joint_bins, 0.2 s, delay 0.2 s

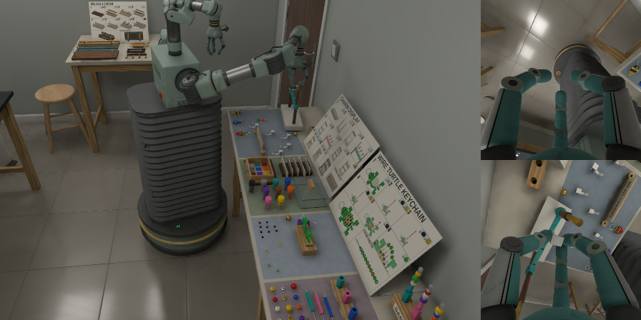R joints 112 22 -101 68 -130 139 11, 567 -209 1028, -9 -24 -97, -93 36 0, 12, tips 0 -23 148, 9 5 147, -7 5 147. L joints 149 64 -125 128 157 -112 -127, 328 318 1036, 0 0 -100, 76 -65 0, 32, tips 0 24 146, 21 -12 147, -21 -12 147. Torso joints 277. Base. Camera -359 -1689 1867, 32 73 -61, 93 -38 3

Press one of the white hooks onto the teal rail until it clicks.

124 129 130 131 127 125 132 0 128 128 128 128 128 128 128 128 128 128 128 128 128 128 128 128 58 128 128 128 128 128 128 128 128 128 128 128 128 128
